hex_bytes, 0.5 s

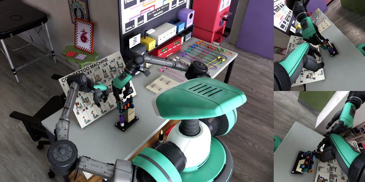R -79 839 936, -4 100 -2, -80 -4 -60, 10, tips 15 29 125, 16 64 125, 6 44 72, -10 41 64, -21 41 57. L -170 810 870, 0 100 0, -61 0 -80, 12, tips 15 -28 124, 15 -66 126, 7 -43 74, -10 -41 66, -21 -39 59. Base. Camera 1950, 0 65 76, 100 0 0

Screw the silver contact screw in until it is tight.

800800800800800800FFF7CC8A97F884875C7EE800800800800800800800800800800800800800800800DF7800800800800800800800800800800800800800800800800800800
